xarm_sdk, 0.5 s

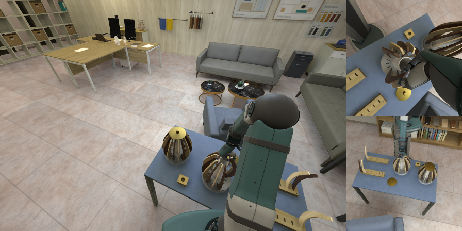R 430 -208 1082, -16 -58 -80, 21 77 -60, 3, tips 15 33 124, 15 63 125, 5 40 64. Base. Camera 24 168 1820, 75 -4 -66, -6 -100 0
arm.set_servo_cartesian([430.4, -208.3, 1081.6, -143.0, 0.1, 164.7])
arm.set_gripper_position(28)
arm.move_thumb(14.7, 33.3, 123.7)
arm.move_index(15.2, 62.7, 125.2)
arm.move_middle(5.5, 40.3, 63.7)
base.move(0.0, 0.0, 0.0)

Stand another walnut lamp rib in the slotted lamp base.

arm.set_servo_cartesian([428.3, -215.0, 1077.4, -143.0, 0.1, 164.7])
arm.set_gripper_position(0)
arm.move_thumb(15.4, 43.4, 120.6)
arm.move_index(16.9, 50.8, 121.8)
arm.move_middle(5.4, 40.2, 63.7)
